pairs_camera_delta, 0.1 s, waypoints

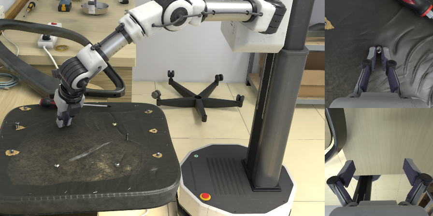R -302 -425 1818, -5 87 49, -6 -49 87, 96. L -301 39 1276, -32 61 73, 82 -20 53, 12. Camera 767, 5 -87 -49

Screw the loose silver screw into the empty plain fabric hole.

R: position x=+0 y=+0 z=+0 rotation rx=-0.1 ry=+0.0 rz=+0.1 | L: position x=+0 y=+0 z=+0 rotation rx=+0.1 ry=+0.1 rz=-0.1 grip=+10
